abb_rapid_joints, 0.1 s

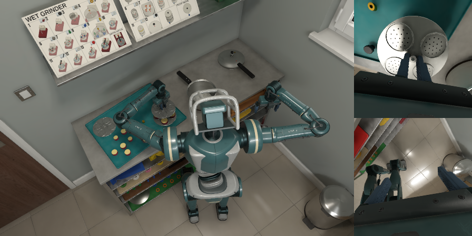R joints 35 103 -16 132 -69 97 -143, 275 -367 194, 0 0 -100, 0 -100 0, 110. L joints 91 58 -85 110 93 -96 93, 430 262 120, -1 0 -100, 66 -75 0, 17. Torso joints 358. Base. Camera -614 140 1498, 57 2 -82, -7 -100 -7
T_ROB_R: MoveAbsJ [35.3,103.3,-16.1,131.7,-68.6,97.1,-142.7], vmax, fine, tool0;
T_ROB_R: g_MoveTo 110.0;
T_ROB_L: MoveAbsJ [91.3,58.5,-85.0,109.6,93.1,-95.7,92.7], vmax, fine, tool0;
T_ROB_L: g_MoveTo 17.5;
Set_torso [357.7];
Set_base [0.0,0.0,0.0];

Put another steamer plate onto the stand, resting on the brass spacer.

T_ROB_R: MoveAbsJ [35.3,103.3,-16.2,131.7,-68.6,97.1,-142.8], vmax, fine, tool0;
T_ROB_L: MoveAbsJ [90.7,58.5,-85.2,109.5,92.5,-95.2,92.5], vmax, fine, tool0;
T_ROB_L: g_MoveTo 11.7;
Set_base [-0.3,0.0,0.0];
